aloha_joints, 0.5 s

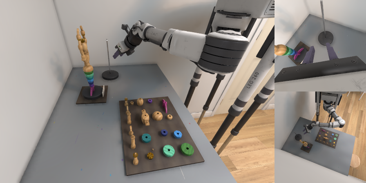R joints -39 97 90 128 109 46 -36, 651 -303 203, 32 -64 -70, -90 -45 0, 40. Torso joints 679. Base. Camera 867 400 495, -35 -72 -60, -91 42 3
[-0.683, 1.689, 1.566, 2.241, 1.911, 0.810, -0.636, 0.36, 0.679, 0.000, 0.000, 0.000]

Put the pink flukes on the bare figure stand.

[-1.030, 1.545, 1.637, 2.236, 1.335, 0.787, 0.424, 0.36, 0.679, 0.000, 0.000, 0.000]
